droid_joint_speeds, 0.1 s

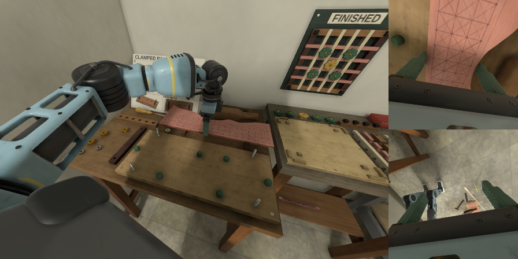R joints 156 83 -104 124 104 -103 42, 380 -399 955, 0 1 -100, 1 -100 -1, 110. L joints 131 29 -98 74 -82 89 -33, 622 192 879, 0 1 -100, 98 21 0, 100. Torso joints 319. Base. Head 29 41. Camera 216 40 1227, 66 36 -66, 48 -88 0

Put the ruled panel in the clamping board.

[-0.02, 0.00, -0.03, 0.00, -0.02, 0.02, -0.01, 0.00, 0.16, 0.47, -0.06, 1.18, 0.05, -0.07, 0.69, 0.18, 0.009, 0.000, 0.000, 0.00, 0.00, 0.00]
